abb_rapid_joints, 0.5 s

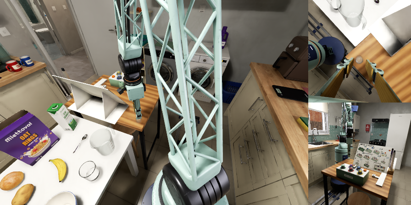R joints 16 20 140 -1 19 -80, 481 -130 83, 1 -1 -100, 91 -42 1, 51. Torso joints 85. Base. Camera 39 152 659, 52 -51 -69, -70 -71 0
MoveAbsJ [16.0,20.0,140.1,-0.5,19.4,-80.5], vmax, fine, tool0;
g_MoveTo 51.5;
Set_torso [84.9];
Set_base [0.0,0.0,0.0];

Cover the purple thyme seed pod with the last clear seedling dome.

MoveAbsJ [16.3,21.0,140.3,0.6,18.7,-81.8], vmax, fine, tool0;
Set_base [0.1,0.0,0.0];
